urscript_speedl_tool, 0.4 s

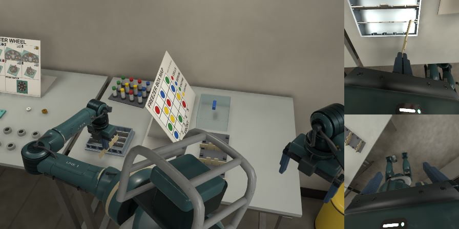R 311 675 479, 0 100 0, 69 0 -72, 110. L -299 1022 920, 0 100 0, 88 0 -48, 1. Base. Camera 1122, -1 68 73, 100 2 0

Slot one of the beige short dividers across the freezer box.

speedl(in_tool([0.000, 0.000, 0.000, 0.00, 0.00, 0.00]), a=5) # right
rq_move(0) # right
speedl(in_tool([0.125, -0.190, 0.000, 0.00, 0.02, -0.44]), a=5) # left
rq_move(255) # left
set_base([0.000, 0.000, 0.000])
